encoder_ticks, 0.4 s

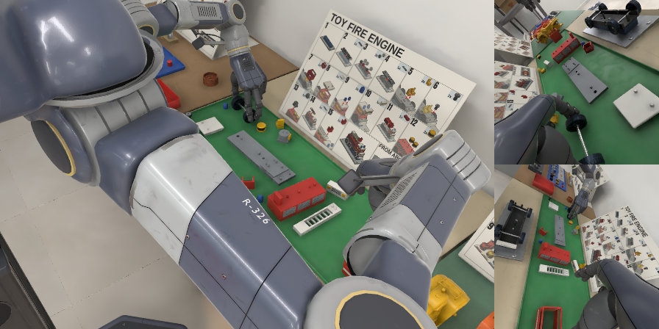R joints 78 81 -102 94 112 -55 -57, 441 -288 191, 0 0 -100, 47 89 0, 96, tips 15 -9 124, 24 101 126, 6 103 125, -10 40 66, -22 39 60. L joints 19 60 -26 12 58 -86 -117, 574 245 37, 0 0 -100, 11 99 0, 85, tips 15 3 124, 23 -96 127, 6 -97 126, -10 -40 66, -21 -39 59. Torso joints 693. Base. Camera -5 -564 748, 43 59 -68, 81 -58 1
2935,2975,892,3118,3318,1423,1397,96,15,-9,124,24,101,126,6,103,125,-10,40,66,-22,39,60,2260,2730,1753,2185,2710,1073,721,85,15,3,124,23,-96,127,6,-97,126,-10,-40,66,-21,-39,59,693,0,0,2048

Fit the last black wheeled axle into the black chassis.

2935,2975,892,3118,3318,1423,1397,95,15,-9,124,24,103,126,6,103,125,-10,40,65,-21,39,60,2260,2730,1753,2184,2709,1074,719,64,15,-12,125,23,-96,127,6,-90,126,-10,-40,63,-20,-39,56,692,0,0,2048
